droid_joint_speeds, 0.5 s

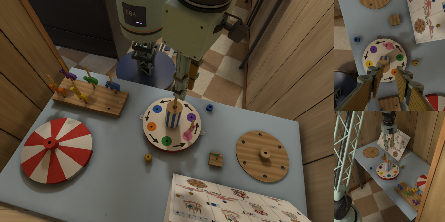R joints -29 32 105 0 43 139, 682 357 318, 2 1 -100, 94 -34 1, 32. Torso joints 150. Camera 994 367 733, -48 -8 -88, -25 97 5

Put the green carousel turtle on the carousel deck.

[0.30, -0.14, 0.40, 0.01, -0.26, -1.53, 0.80, 0.000]
